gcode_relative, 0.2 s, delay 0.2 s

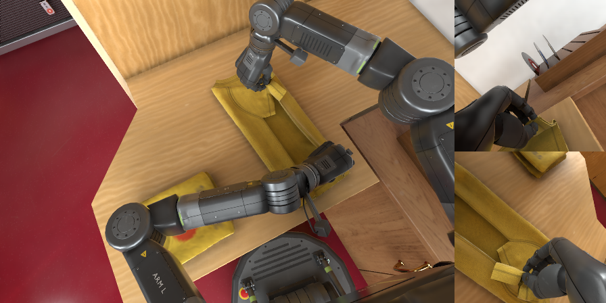R 622 -56 891, 12 -45 -89, -22 86 -46, 0, tips 17 45 122, 20 59 126, 3 52 124, -13 48 122, -28 50 110. L 346 -143 866, 10 -47 -88, -19 86 -48, 0, tips 16 -43 122, 21 -58 126, 4 -55 125, -12 -50 120, -28 -52 109. Base. Camera 245 159 1532, 33 -8 -94, -33 -94 -3

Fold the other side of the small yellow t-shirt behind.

T1 G91 G1 X-1.1 Y6.5 Z-10.7 A-0.8 B-0.1 C0.9 S0.0
T2 G91 G1 X-1.0 Y3.9 Z-6.5 A-1.5 B0.0 C0.0 S0.0
